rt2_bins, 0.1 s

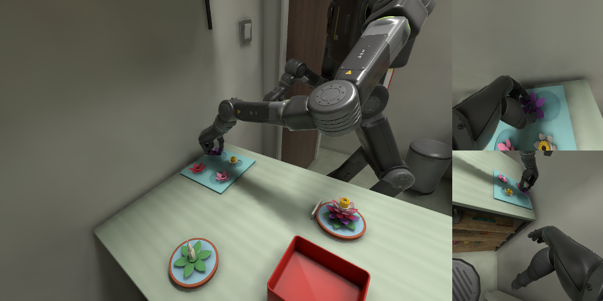R 294 -30 92, 0 0 -100, 91 42 0, 96, tips 15 -12 123, 21 106 124, 4 106 125, -13 107 122, -28 104 102. L 542 213 59, -2 -18 -98, -99 10 0, 18, tips 15 -22 124, 15 -67 125, 6 -43 65, -10 -41 58, -21 -40 53. Base. Camera 350 896 492, 17 -83 -53, -99 -14 -10

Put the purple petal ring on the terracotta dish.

0 128 128 128 128 128 128 0 128 128 128 128 128 128 128 128 128 128 128 128 128 128 128 127 138 140 128 128 141 246 128 128 128 128 128 128 128 128 128 128 128 128 128 128 128 128 128 128
